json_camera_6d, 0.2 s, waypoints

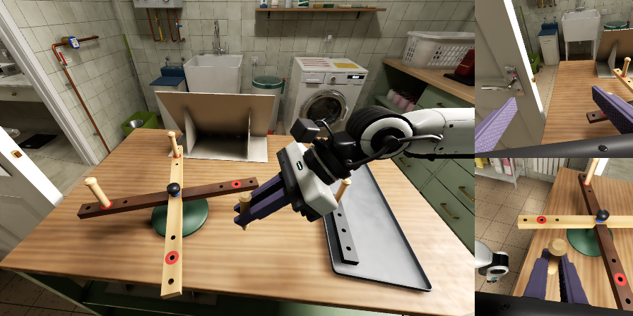R 9 111 372, -69 57 44, -2 -63 77, 16. L -492 32 231, -11 -24 96, 99 -8 10, 128. Base. Camera 501, 0 -78 -63
{"right": {"position": [0.009, 0.111, 0.372], "rotation": [-0.719, -0.528, -0.452, -0.022, -0.633, 0.774], "gripper": 0.016}, "left": {"position": [-0.492, 0.032, 0.231], "rotation": [-0.055, -0.968, -0.246, 0.992, -0.081, 0.097], "gripper": 0.128}, "base": [0.000, 0.000, 0.000]}

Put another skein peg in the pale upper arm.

{"right": {"position": [-0.091, 0.136, 0.341], "rotation": [-0.693, -0.453, -0.561, -0.201, -0.627, 0.753], "gripper": 0.000}, "left": {"position": [-0.491, 0.032, 0.231], "rotation": [-0.054, -0.967, -0.248, 0.992, -0.079, 0.095], "gripper": 0.128}, "base": [0.000, 0.000, 0.000]}
